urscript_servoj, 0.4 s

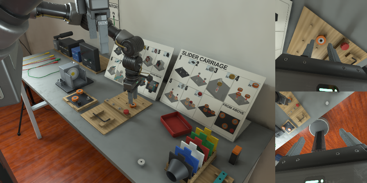R joints 126 24 -83 130 -84 39 -159, 360 -141 476, 0 0 -100, 0 -100 0, 110. L joints 76 9 -110 65 -65 -3 100, 565 122 48, 0 0 -100, -74 -67 0, 42. Torso joints 855. Base. Camera 237 -699 680, 33 77 -55, 92 -40 0
servoj([2.1936, 0.4243, -1.4443, 2.2776, -1.4597, 0.6758, -2.7829]) # right
rq_move(0) # right
servoj([1.3331, 0.1504, -1.9142, 1.1277, -1.1316, -0.0525, 1.7379]) # left
rq_move(158) # left
set_torso([0.855])
set_base([0.000, 0.000, 0.0000])

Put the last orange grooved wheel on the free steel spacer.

servoj([2.1936, 0.4234, -1.4444, 2.2763, -1.4599, 0.6760, -2.7832]) # right
servoj([1.3156, 0.1452, -1.9219, 1.1050, -1.1135, -0.0594, 1.7234]) # left
set_base([0.000, 0.000, -0.0003])
